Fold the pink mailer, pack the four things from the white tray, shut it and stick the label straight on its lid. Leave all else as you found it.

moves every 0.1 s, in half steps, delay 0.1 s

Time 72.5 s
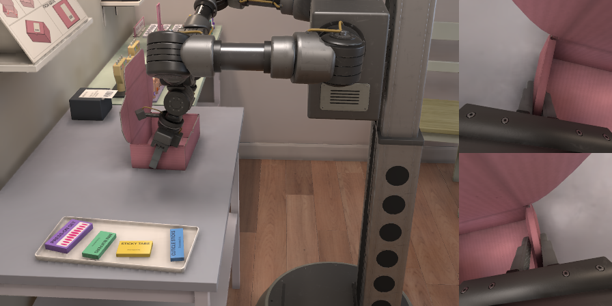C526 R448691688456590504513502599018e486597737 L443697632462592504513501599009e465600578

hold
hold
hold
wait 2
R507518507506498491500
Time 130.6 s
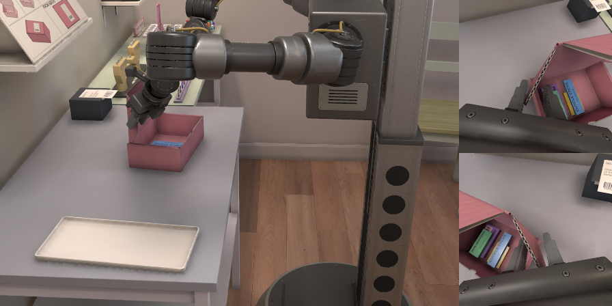C526 R446658696444578472455499589029e506580766 L435658626455578543569501572030e473588539

R551424540496498498540 L535424448504502495540e540448439
R531446530473522480540 L521446463519478472540e533472450
R506470523449544460532 L500470476536456447532e525500455
R491486519437556449500 L486486483546444433500e518522460
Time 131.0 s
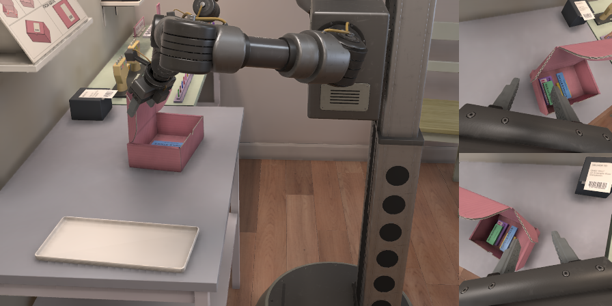C526 R452648701450579465469521593069e518576776 L439648619463580548556478580070e480582528

R488488518433560447500 L484488487551440430500e518530460
R490486514433560447500 L486486488551438430500e518536460
R490486514433560447500 L487486489549440431500
R482492513437564446500 L480494492545436429500
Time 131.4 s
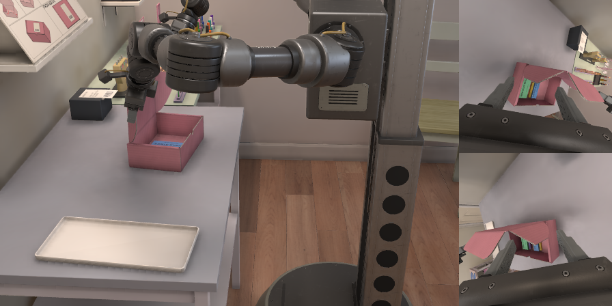C526 R449645705461575446525565571075e524584782 L436645617478574564496434575076e484589520

R474506511443568445500 L470506496538434429500
R467522509450572440500e489534498 L464522501529430428500
R462536505455572436500e480526492 L460536506524428427500
R458542503458572434500e470530485 L460542509521426426500
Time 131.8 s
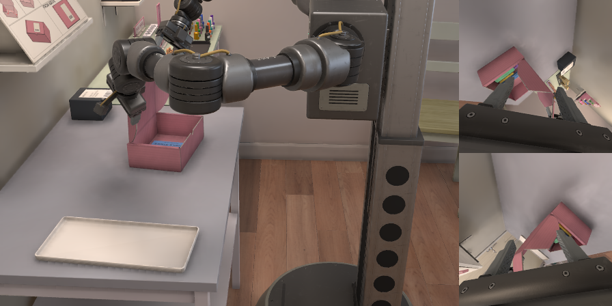C526 R442650707462569438582555511075e523591783 L428650617481568571424444534076e482598520

R461540503463568441500e472536485 L463540509517432431500
R477526502477544460500e483520490 L477524506510456456500
R493508500e494504495 L492508503
L502500499
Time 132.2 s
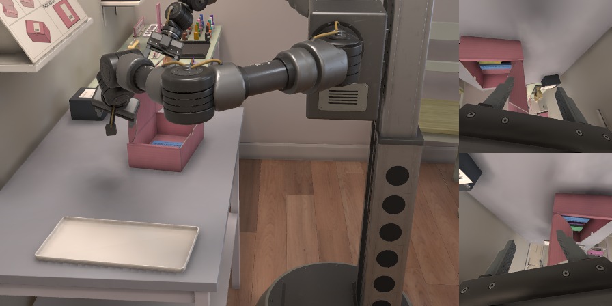C526 R437655707463569438592533482075e518595780 L423655618481569570406466508076e480603524

R502496499501500502500
R500500500
L500500500500500500500
R500502503 L500500500
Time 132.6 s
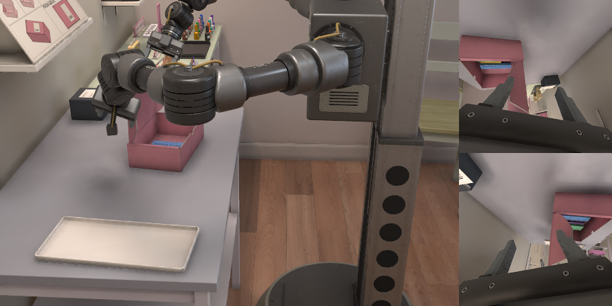C526 R437655707462569438592534482075e519595780 L424655618481569570406466508076e480603524

hold
R501500502
hold
hold
R510500500500506500500 L495500503500504500500
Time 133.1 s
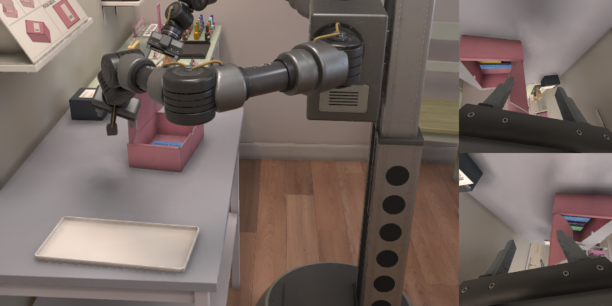C526 R437655707462569438592534482075e519595780 L424655618481569570406466508076e480603524

R520500501500510500500 L491500504500508500500
R524500500500512500500 L489500505500512500500
R524500495500510500500 L493500510500512500500
R516502474500506500500 L506500525
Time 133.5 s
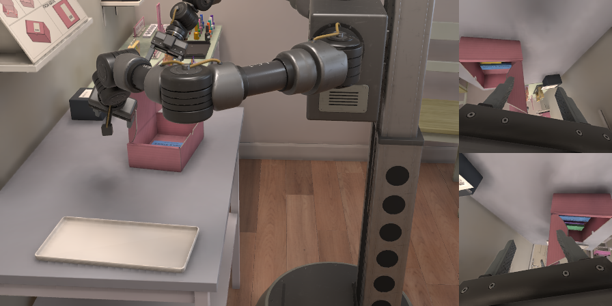C526 R441655707458569441591534475075e522596783 L422655619486569571407466514076e478603527

R508502453 L519502540
R497500441 L522502551
R488498445502498503500 L514498554499502506500e483496527
R486492449518488519500 L510490552494512526500e487484524
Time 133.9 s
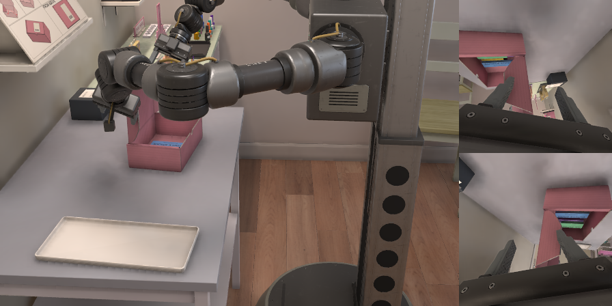C526 R442655698457569442590534474075e517596779 L425655627487569572408465516076e475603532

R488484455535478539492 L510484549486522549492
R495482462545476546500 L514484537480524561500
R501484467545478546500 L515482528481522563500
R511496477532486534500 L519496513487514544500
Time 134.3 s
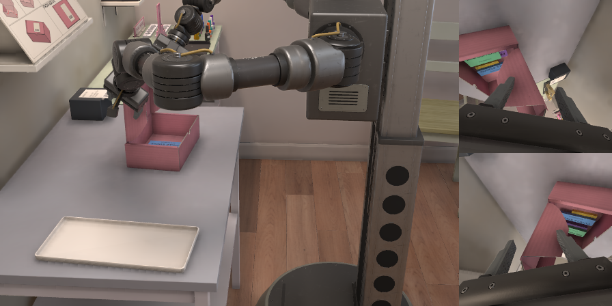C526 R440652689446570453579561499068e510591773 L427652637473569567428439534068e474598535

R520508486513496518500 L524508503496504522500
R536516489502500506500 L537514493
R552522487e503506505 L552518487
R561528486e503506505 L560522487
